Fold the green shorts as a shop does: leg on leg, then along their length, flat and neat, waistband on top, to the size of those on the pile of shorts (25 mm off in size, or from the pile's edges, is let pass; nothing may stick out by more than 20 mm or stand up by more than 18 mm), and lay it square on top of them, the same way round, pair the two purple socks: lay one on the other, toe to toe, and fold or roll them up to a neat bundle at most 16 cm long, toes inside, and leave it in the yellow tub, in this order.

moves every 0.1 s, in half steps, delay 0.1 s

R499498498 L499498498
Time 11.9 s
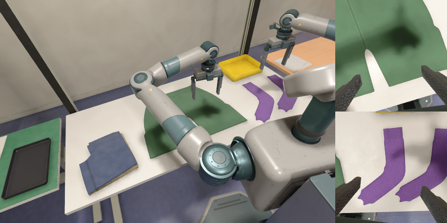C545 R638658485500600500598500520128e698603425 L535668441500600500598500520128e461613401

B500500503
B501502511
R498498497 B502503523
B504505535
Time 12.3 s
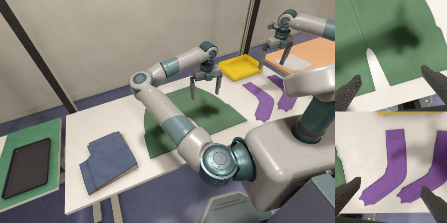C545 R635658486499600500598501522128e696603426 L532668440500600500598501522128e460613400

B505507546
B506508556
B506509564
B506510571
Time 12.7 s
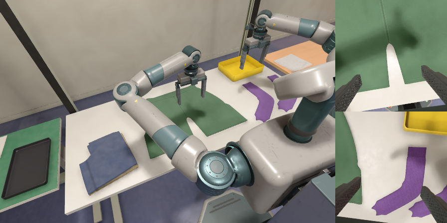C545 R600658493500600500593500538128e670603446 L507668431500600499593500538128e442613378

B507511576
B507512580
B507512582
B507512582
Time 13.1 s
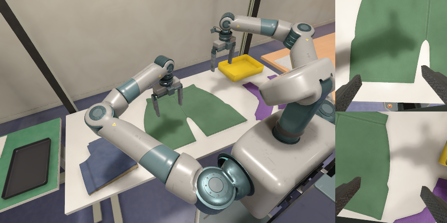C545 R559658494500600500583500555128e643603459 L480668415500600500583500555128e429613354

L501498494 B508512580
B507511576
B507510571
B506509564
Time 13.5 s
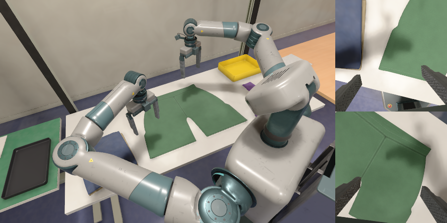C545 R508658484500600500567500574128e592603471 L451669387500600500567500574128e416613311

B505508555
B504507545
B504505535
B502503523
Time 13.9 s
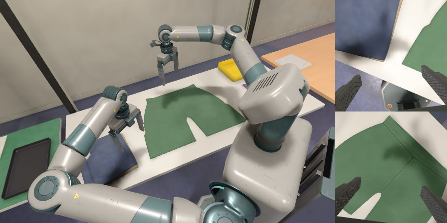C545 R484658473500600500557500582128e571603472 L439668370500600500557500582128e414613292

B501501511
hold
hold
R502498499
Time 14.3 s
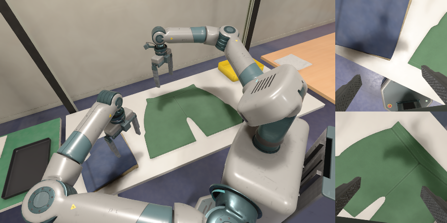C545 R478658471500600500554500584128e563603472 L437668367500600500554500584128e414613286

hold
hold
R492502503500502500460 L506500501500502500460
R483506510500506500460 L513500508500506500460
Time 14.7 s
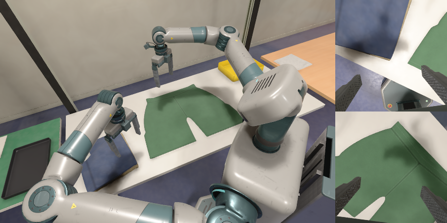C545 R478658471500600500555500584120e563603472 L437668367500600500555500584128e414613286

R464516525500514500460 L525504516500514500460
R446524535500520500460 L534510525500520500500
R432536546500526500466 L542516533500526500500
R424546552503530500500 L548524537500530500500
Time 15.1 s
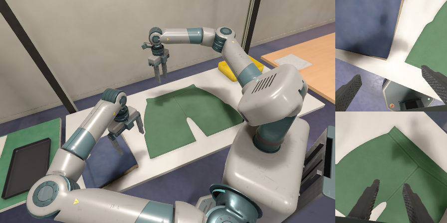C545 R472661475500600499561501580046e558604471 L441669370500600499561500580120e414614289

R422554553503532500500 L550530537502532499460
R424558552503532500500 L549538536502532499460
R429562548501534502500 L546544531503534500475
R435564544501534502500 L542548529501534502500
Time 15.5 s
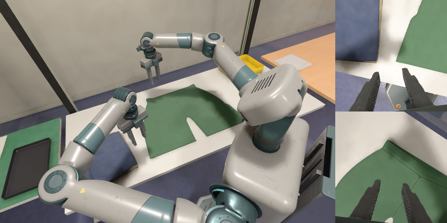C545 R460670484501600499573500568046e545608468 L448675376500600499573500568046e416617297

R442568539502534503500 L536552525501534502500
R448570534504534502500 L532556523500534500500
R454574529504534502500 L526558518500534500500
R462576523503534500500 L522562513500534500500
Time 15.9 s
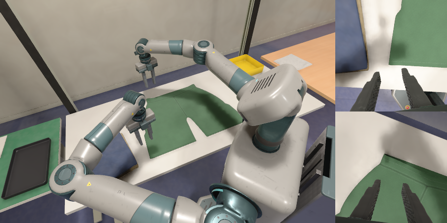C545 R450682491500600499586500551046e531616462 L454684381500600499586500551046e417623305

R470576517503530500500 L517564510502530499500
R478578511501526502500 L515568506502526499500
R486584508501518502500 L510576503
R489588506 L508584501
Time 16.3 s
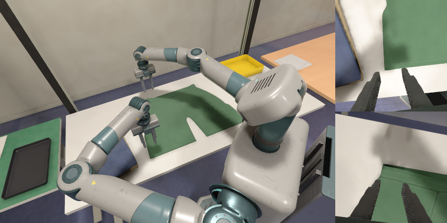C545 R446694494500600499592500539046e525622460 L457694382500600500592500538046e418629307

R494588505 L506586501
R496580501 L503582498e503546500
R497562500 L502566499
R500544497 L502548496
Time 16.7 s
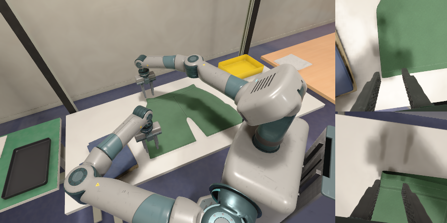C545 R445709495500600499593500536046e521631457 L457709383500600500593500536046e418638307

R500524497 L503526498
R502510496
hold
hold
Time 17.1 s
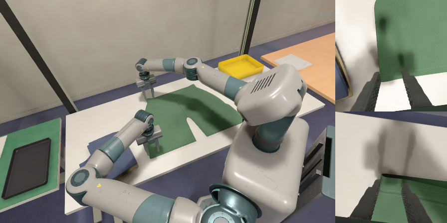C545 R444712495500600500593500536046e521633457 L458712383500600500593500536046e418640307

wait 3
R504496495 L500498497
R504494492 L499496496
hold
hold
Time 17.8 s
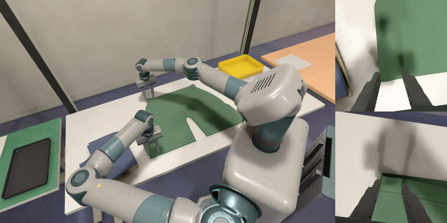C545 R445712495500600500593500536046e521633457 L457712382500600500593500536046e418640307

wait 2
R503502498 L502504499
R503506498 L502508499
R502514499 L503516498
R502518499 L502520499
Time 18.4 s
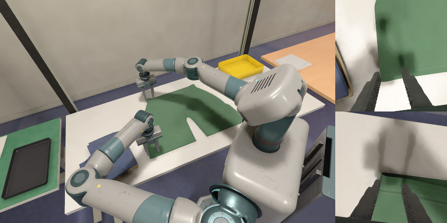C545 R445712495500600500593500536046e521633458 L457713382500600500593500536046e418640307

R502522499 L502522499
R503522498 L502522499
R503518498 L502520499
R503514498 L502516499
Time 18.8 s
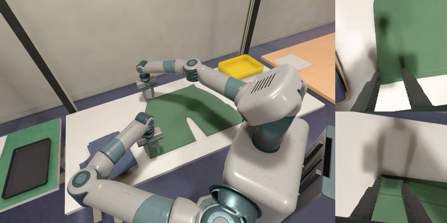C545 R445716495500600500593500536046e521635457 L458716382500600500593500536046e419642307

R502508496 L502510499
R502504496
hold
hold
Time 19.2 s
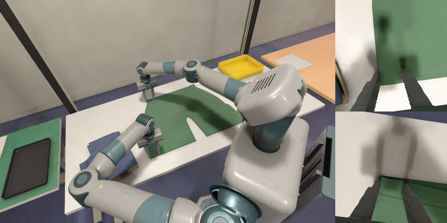C545 R445718495500600500593500536046e520637456 L458718383500600500593500536046e419644307

R506500498500500500497 L504502499500500500497
R510500500500500500508 L511502502
R514500502500500500497 L514502502500500500497
R517500502 L515500504
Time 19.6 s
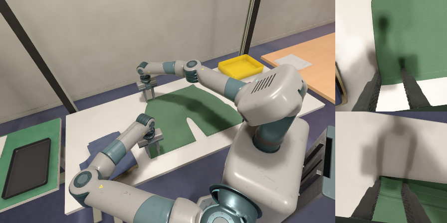C545 R445718495500600500593500536044e520637457 L458718383500600500593500536040e419644307

R514500502500500500497 L511502502501500502497
hold
R507500500500500500497 L504502499500500500497
hold
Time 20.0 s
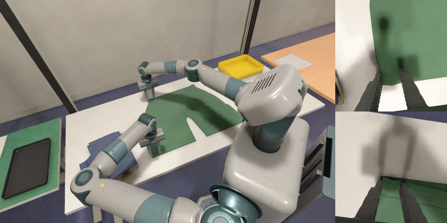C545 R447718496500600500593500536034e522636458 L460718384500600501593500536034e420644309

R504500499500500500497 L500502497498500501497
hold
R503500498500500500497 L500502497500500500497
L500502497500500500500
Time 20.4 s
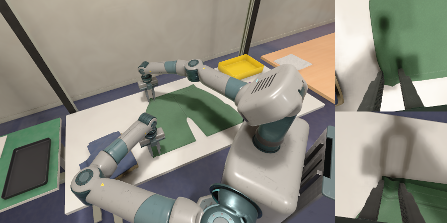C545 R447718496500600500593500536028e522637458 L460718384500600500593500536028e420644309

R503500498500500500497 L500502497500500500497
hold
R502500499500500500497 L500502497500500500497
L500502497500500500490
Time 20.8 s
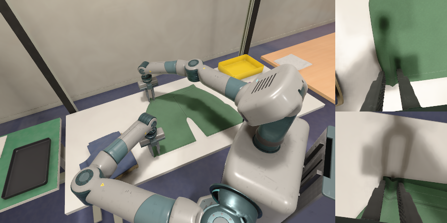C545 R447718496500600500593500536022e523637458 L460718384500600500593500536022e420644309

hold
L499502496500500500509
hold
hold
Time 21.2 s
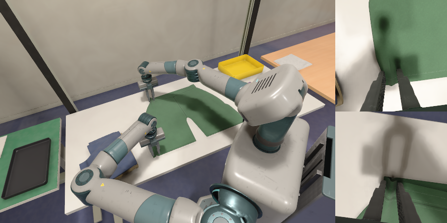C545 R447718496500600499593500536022e522637458 L460718384500600500593499536024e420644309

hold
R504500499501500502494 L503502498498500501494
R507500500 L506502498
R511500502501500502494 L507502500498500501494
R512500503 L510502500
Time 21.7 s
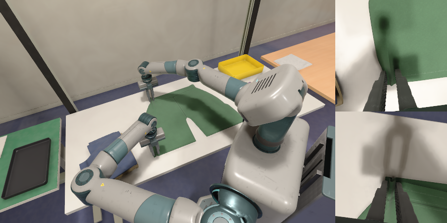C545 R447718496500600500593500536017e523636458 L460718384500600500593500536018e420644309

R512500503502500499496 L510502500500500500496
R511500502 L510502500
R508500501502500499497 L507502500500500500497
R508500501
